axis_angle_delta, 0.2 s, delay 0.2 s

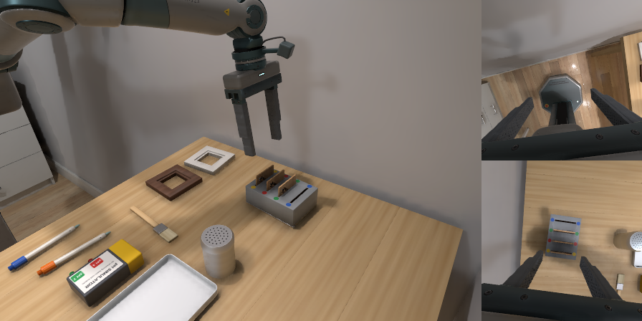R 418 -812 155, 0 -18 -98, -100 -3 0, 83. L 357 -62 391, 0 0 -100, 0 -100 0, 128. Camera -61 -1229 507, 59 61 -53, 70 -72 -5

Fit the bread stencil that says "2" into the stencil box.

done
